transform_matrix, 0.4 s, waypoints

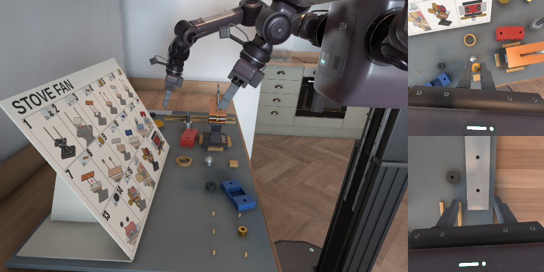R 660 -261 66, 26 0 -97, 9 -100 2, 63. L 449 150 192, 44 -12 -89, -26 -96 0, 14. Base. Camera 499 789 381, -1 -91 -40, -100 -2 5
right matrix: 0.963 0.086 0.257 0.660 0.090 -0.996 -0.002 -0.261 0.256 0.025 -0.966 0.066; gripper: 0.063
left matrix: 0.859 -0.263 0.439 0.449 -0.236 -0.965 -0.116 0.150 0.454 -0.004 -0.891 0.192; gripper: 0.014
base: 0.000 0.000 0.000

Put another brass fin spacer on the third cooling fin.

right matrix: 0.961 0.016 0.277 0.671 0.018 -1.000 -0.004 -0.268 0.277 0.009 -0.961 0.061
left matrix: 0.859 -0.263 0.439 0.442 -0.235 -0.965 -0.119 0.035 0.455 -0.001 -0.891 0.225; gripper: 0.000
